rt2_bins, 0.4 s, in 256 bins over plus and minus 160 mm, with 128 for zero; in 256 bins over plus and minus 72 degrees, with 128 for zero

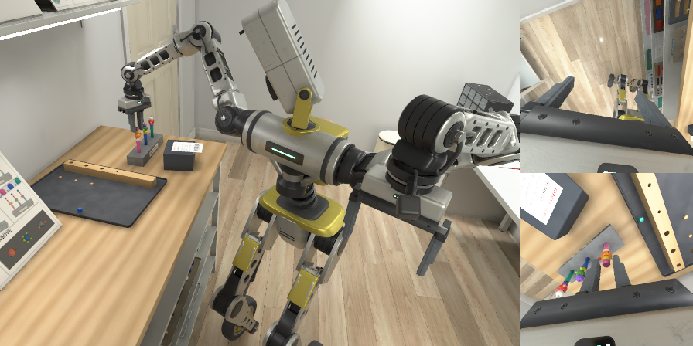R 90 -647 145, 0 0 -100, 100 5 0, 23. L 384 348 374, 0 0 -100, 0 -100 0, 110. Base. Camera 859 404 742, -72 -46 -52, -58 81 10

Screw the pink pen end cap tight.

0 128 128 128 128 128 212 202 128 128 128 128 128 128 0 128 128 128
